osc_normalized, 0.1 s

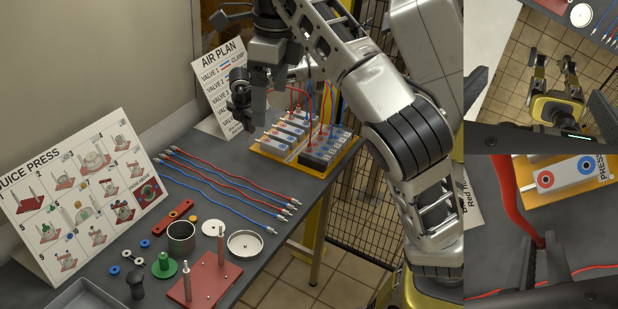R 569 -347 131, -6 -30 -95, -95 32 -4, 12. L 361 182 563, 0 0 -100, 0 -100 0, 110. Base. Camera 183 828 952, 28 -75 -60, -93 -36 0

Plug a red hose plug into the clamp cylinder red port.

[-0.048, -0.122, -0.002, -0.075, 0.032, 0.018, 0.99, 0.000, 0.000, 0.000, 0.000, 0.000, 0.000, -1.00, 0.000, 0.000, 0.000]
